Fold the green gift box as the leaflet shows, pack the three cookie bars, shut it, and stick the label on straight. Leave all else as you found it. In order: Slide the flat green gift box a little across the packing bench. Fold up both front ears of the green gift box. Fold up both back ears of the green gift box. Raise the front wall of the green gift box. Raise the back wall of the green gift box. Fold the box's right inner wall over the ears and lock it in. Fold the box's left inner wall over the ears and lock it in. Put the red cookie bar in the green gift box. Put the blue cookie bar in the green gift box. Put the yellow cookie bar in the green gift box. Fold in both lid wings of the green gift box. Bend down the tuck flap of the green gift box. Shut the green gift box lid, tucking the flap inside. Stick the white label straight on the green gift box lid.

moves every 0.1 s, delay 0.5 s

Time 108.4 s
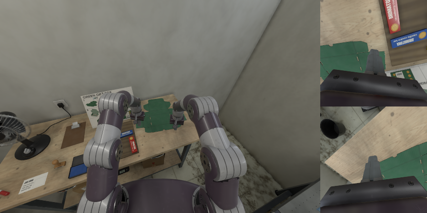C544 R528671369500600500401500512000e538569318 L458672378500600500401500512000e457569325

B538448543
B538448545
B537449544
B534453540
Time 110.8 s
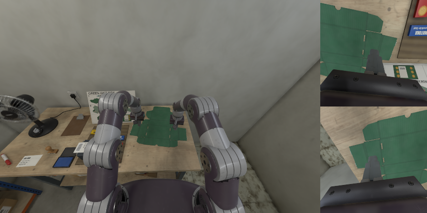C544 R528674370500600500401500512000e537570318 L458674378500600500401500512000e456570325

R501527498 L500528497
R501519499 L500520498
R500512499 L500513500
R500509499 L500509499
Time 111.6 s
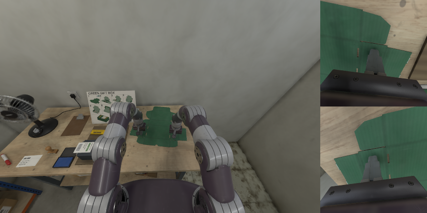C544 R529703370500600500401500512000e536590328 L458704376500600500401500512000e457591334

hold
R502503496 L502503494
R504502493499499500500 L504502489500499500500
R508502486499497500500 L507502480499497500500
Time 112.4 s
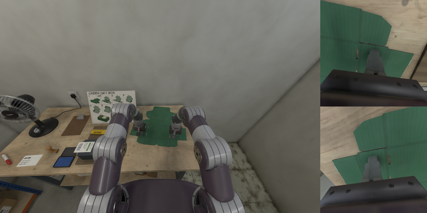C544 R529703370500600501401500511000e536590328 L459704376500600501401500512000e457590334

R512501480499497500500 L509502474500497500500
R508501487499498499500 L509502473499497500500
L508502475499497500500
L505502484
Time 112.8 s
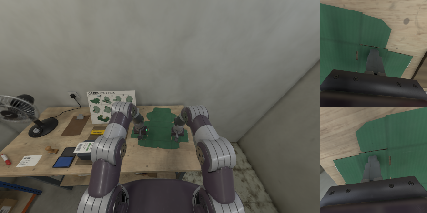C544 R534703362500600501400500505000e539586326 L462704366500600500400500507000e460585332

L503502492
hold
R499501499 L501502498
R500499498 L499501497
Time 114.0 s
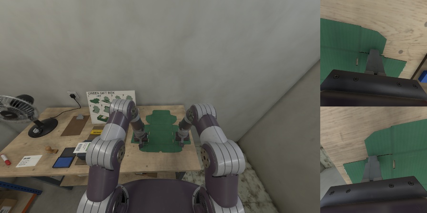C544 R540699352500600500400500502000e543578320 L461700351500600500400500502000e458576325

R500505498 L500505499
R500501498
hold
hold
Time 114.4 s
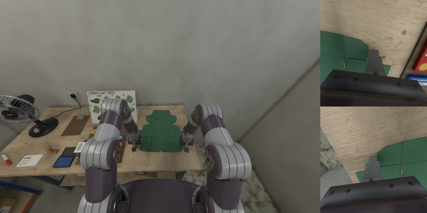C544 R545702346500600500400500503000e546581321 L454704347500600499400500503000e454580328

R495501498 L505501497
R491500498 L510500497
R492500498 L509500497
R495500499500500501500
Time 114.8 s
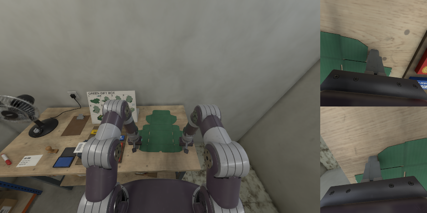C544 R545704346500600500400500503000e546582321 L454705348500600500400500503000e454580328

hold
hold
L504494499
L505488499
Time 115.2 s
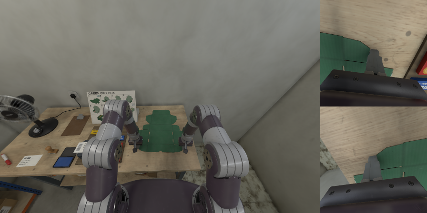C544 R544704346501600500400501503000e544581321 L456705347499600500400499503000e456580328

L508482499
L512478499
L519478498
L525482498
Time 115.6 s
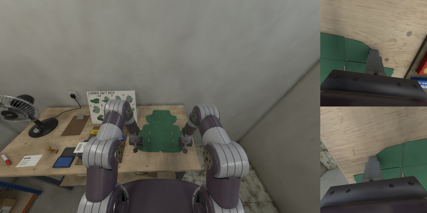C544 R544704346501600500400501503000e544581321 L456704347498600500400498503000e456579327

L531492498500501496500
L535504498500501493500
L535511499500501491500
L533516498500500490500
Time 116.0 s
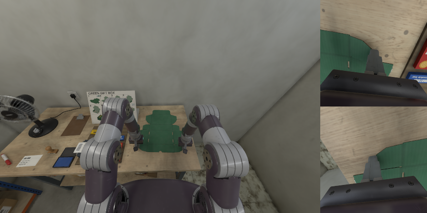C544 R544704346501600500400501503000e544581321 L458697347498600500400498503000e458572323

L524517499500500491500
L513514500500500493500
L506511500
L502509499501500497500
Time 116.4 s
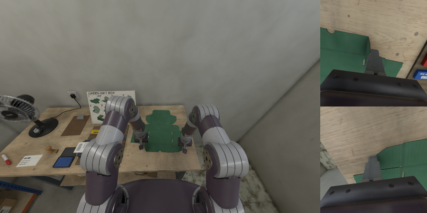C544 R543704346500600500400500503000e544581321 L472695346505600499400505503000e465572322

L501509499501500497500
L500508499500500497500
L500508499
hold
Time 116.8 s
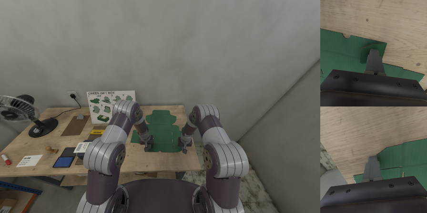C544 R543704346500600500400500503000e544581321 L479701346514599499401514503000e466579324

hold
R498500500
R496500500
hold
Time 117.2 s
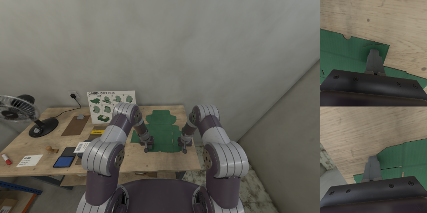C544 R543704346500600500400500503000e544582322 L480703347518598500402518503000e465581324

hold
R496494500
R495488500
R492483500
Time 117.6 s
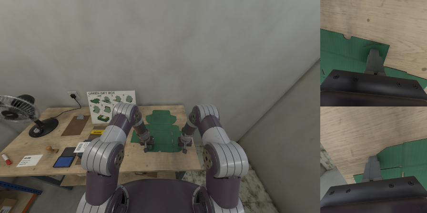C544 R542704346500600500400500503000e543582322 L479703347517598500402517503000e465581324

R488480500
R482479501
R477481501
R471490501500500503500
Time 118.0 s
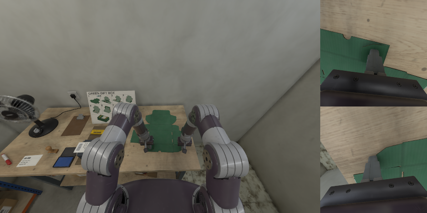C544 R542702346500600500400500503000e543580321 L479703347517599500402517503000e465581324

R467501501500500506500
R465510502500500508500
R467513502501500509500
R474516501501500509500
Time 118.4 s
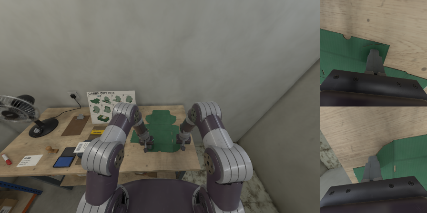C544 R535692347501600500400501503000e539573317 L479703347517599500402517503000e465581325

R482517501500500508500
R490514501500500506500
R496510501
R499505500500500502500 L500503499
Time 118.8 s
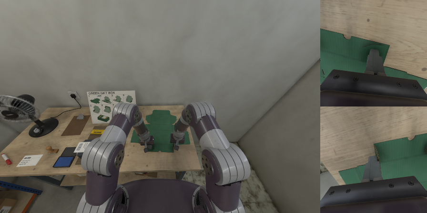C544 R522696347490600500401490503000e535576318 L480703347518598500402518503000e465581324

R501500500 L499497499
R505490499 L495488499
R510480498 L489479499
R517477498 L482477499
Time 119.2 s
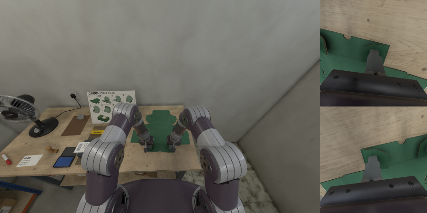C544 R518701347484599500401484503000e534582319 L480703347518598500402518503000e465581324

R523479498 L476479499
R525484498 L474484500
R524489499 L476489500
R515494499 L486494500
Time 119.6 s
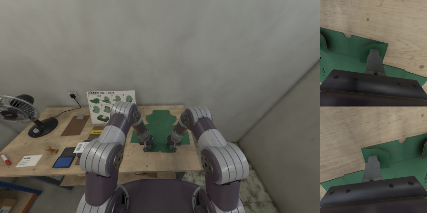C544 R521697346483598500402483503000e536578316 L477697346518598499402518503000e463576321

L495498499
hold
hold
R500500499
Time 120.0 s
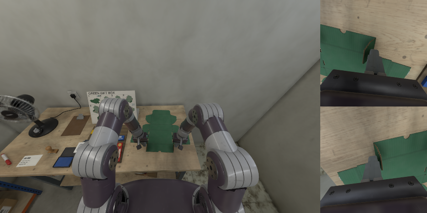C544 R530691346482598500402482503000e543573314 L467692346518598499402518503000e456571319

hold
L500499499
R500500499
hold
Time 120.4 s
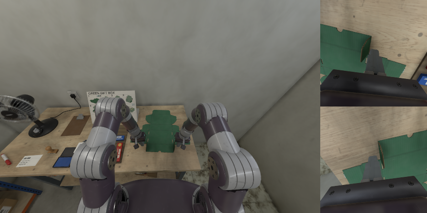C544 R532690346483599500402483503000e544572313 L466691346518598499402518503000e455570319

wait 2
R508499515502500498500 L494498515502500502500
R515498532504500497500 L488497533504500504500
R519498544505501496500 L485498546505500505500
R520499548505501494500 L484499550505500505500
R518503550505501494500 L485502551506500505500
R516508550506500494500 L488507551506499505500
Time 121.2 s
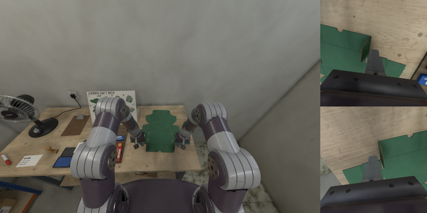C544 R532691347483599500401483503000e544573315 L466691347517599499402517503000e455570320

R514512550506500494500 L491512551507499506500
R512515549506501494500 L492514550507500506500
R509516542506501495500 L494515543506500505500
R507516532505501496500 L496516533504500503500
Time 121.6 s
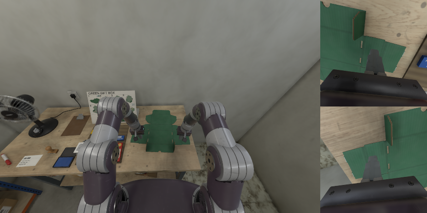C544 R540690365490599507401490503000e547578321 L459691366511599506401510504000e453576326

R504515517 L498516518503500502500
R501515505 L499515506
R500512499 L500512500
R500509498 L500509498
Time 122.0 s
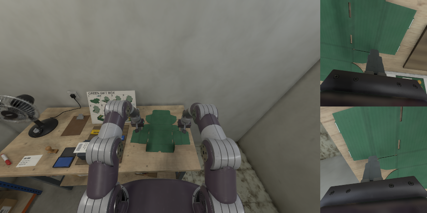C544 R546697388499599515400498504000e547591329 L455697390502599515400502504000e454589333

R500506498 L500505499
hold
hold
R496504499 L506500501
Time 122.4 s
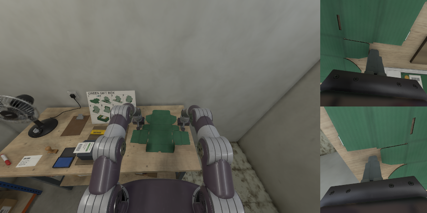C544 R547703393501599517400500504000e547599332 L455704395500599517400500504000e454597335

R493501499 L510499502
R490501499 L509499502
R490501499
R491500499
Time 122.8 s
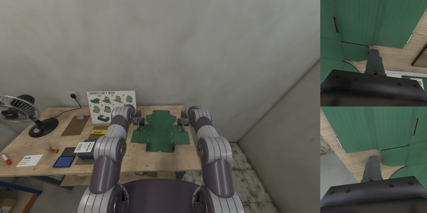C544 R547703394501598518400500504000e547600333 L455705396500599517400500504000e454598337

hold
hold
hold
L504493498
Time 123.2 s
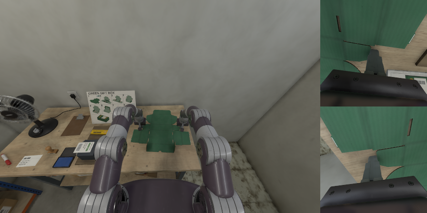C544 R545703393501599517400501504000e545599332 L457704396500599517400499504000e455598336

L506487498
L509480498
L514478498
L520478498
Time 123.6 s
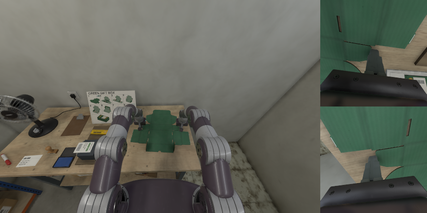C544 R545703393502599517400501504000e545599332 L456704396499599517400499504000e456598336

L525482498500501498500
L531493497499501496500
L534505497497501493500
L533511498496501492500
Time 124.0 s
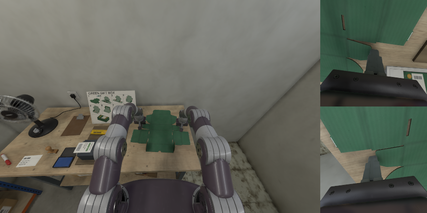C544 R545703394502599517400501504000e545599332 L459697395499598517400498504000e457592334

L531517498495501491500
L523518497496501492500
L513515498498501494500
L505512499499500496500
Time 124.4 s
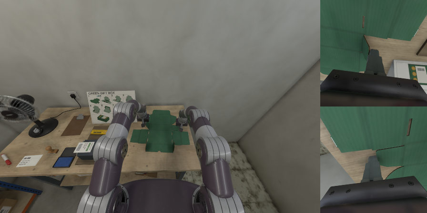C544 R544703394501599517400500504000e545599332 L470693395504599515400503505000e462591334

L501510499499500497500
L499509499499500498500
L499508499499501498500
R498501499 L499508499
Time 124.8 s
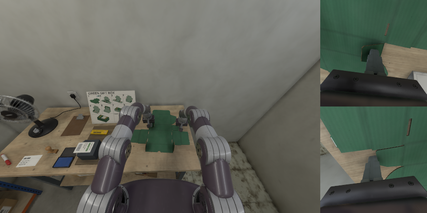C544 R544703393501599517400500504000e545599332 L480700394514599510401513506000e464599335

L499508499500500500500
hold
hold
R496501500
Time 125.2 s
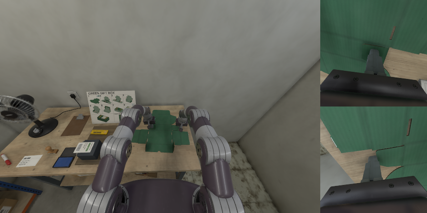C544 R544703394501598517400500504000e545599333 L481703395517598508402517506000e463602337

R495501500
hold
hold
R495495500
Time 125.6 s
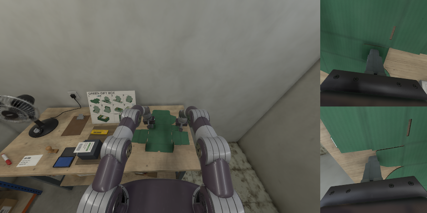C544 R543703394501598517400500504000e544600333 L480703395518598508402517506000e463603338

R494489500
R491482500
R487479500
R481479500
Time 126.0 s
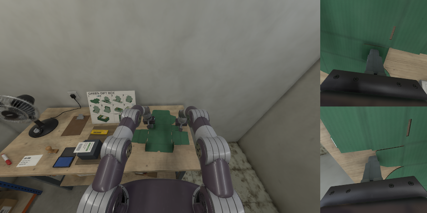C544 R543703394501598517400501504000e544600333 L480703395518598507402517506000e463603338

R475481501
R470490501499500503500
R466501501498500506500
R466510502497500508500
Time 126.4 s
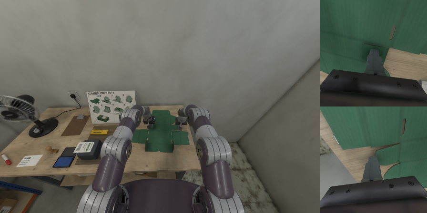C544 R541697394501598517400501504000e543595332 L480703395517598507402517506000e463603338

R468513502496499509500
R475517501496499509500
R482518500497499508500
R490515500498499505500
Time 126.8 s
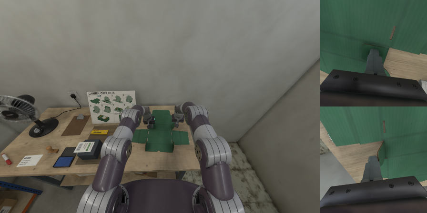C544 R529692395497599515400496504000e539593331 L481703395518598507402517506000e464603338

R496510500499499503500 L499507499
R499505500500500502500 L499503499
R501500500 L498497499
R505490500 L495487499
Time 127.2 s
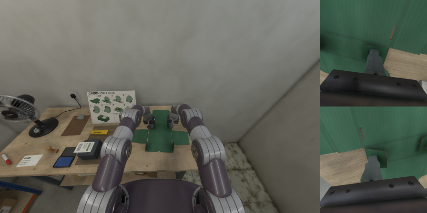C544 R520698395486599510401486503000e536601334 L481703395518598507402518506000e463603337

R510480498 L489478499
R517476497 L482475499
R523478497 L477478499
R526483498 L474484500
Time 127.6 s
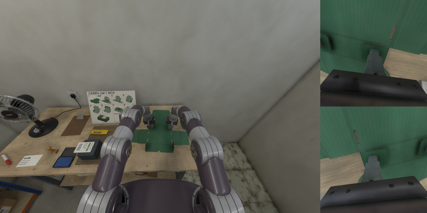C544 R519701395483598509402482503000e537604334 L481703395518598507402517506000e463602337

R525490498 L476490500
R515495499 L485495500
R505498498 L494498499
hold
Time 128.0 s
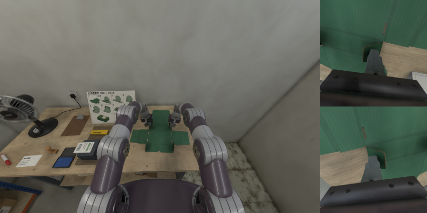C544 R527692394483598510402482503000e541596332 L472693395518598508402517506000e459594335

hold
hold
hold
R501494485500486499510 L507489491504514499500
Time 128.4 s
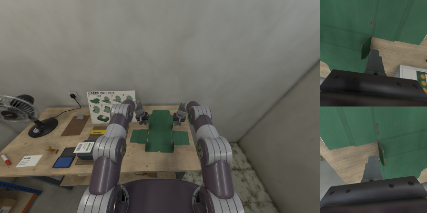C544 R533690394483598509402482503000e545593331 L467691395518598508402517506000e455592335

R502488469500472498520 L515479483507529498516
R502484459500464497500 L524481477509537497500
R501485455500460496518 L530491474509539496531
R496490455499458496500 L534500474510541496500
R491494455499458496518 L536504475510541496521
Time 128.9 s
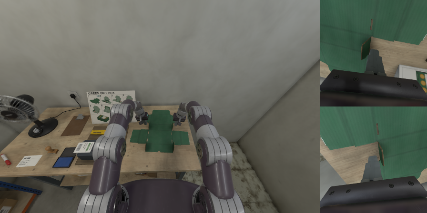C544 R533690391483598508401483496011e545592330 L468690393519598508403518514000e456590333

R488497455499458497500 L537507476510541496500
R487498454499458497518 L537506475510541496520
R486499454499457496500 L537506475510541496500
R486502456499459496505 L535508476509539496504
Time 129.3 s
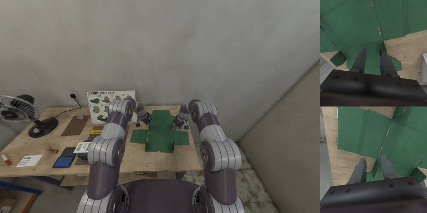C544 R533684375486599500418489444038e543580324 L480686384528596508427516566036e459582330

R490515467499470497500 L530517482507528497500
R494528480499483499500 L524526489504515498500
R497534491499493500500 L515527496
R499532498 L507522500500501500500
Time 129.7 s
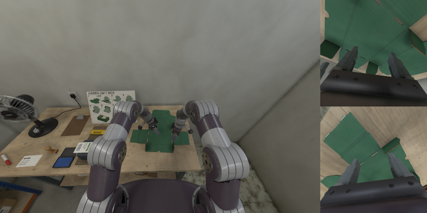C544 R527684353496600493472492404079e538572316 L498689373537593501485505599082e466583327

R500520499 L501516500
L499511499
L499508498
L500507498
